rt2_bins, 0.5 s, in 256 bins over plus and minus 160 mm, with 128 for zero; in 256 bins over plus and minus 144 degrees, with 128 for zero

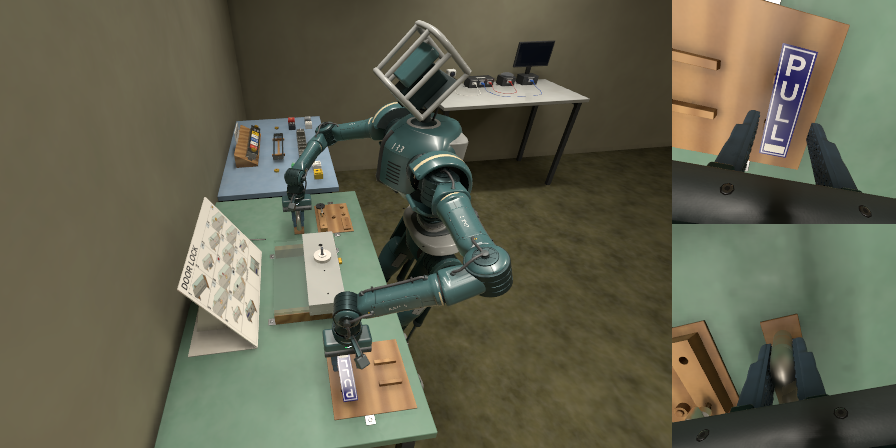R 436 -157 38, 1 1 -100, 100 0 1, 18. L 346 506 68, 0 -1 -100, 100 1 0, 47. Base. Camera 430 1019 887, -10 -80 -59, -99 13 -1

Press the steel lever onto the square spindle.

0 119 173 187 128 128 145 255 128 128 128 128 128 128 145 128 128 128
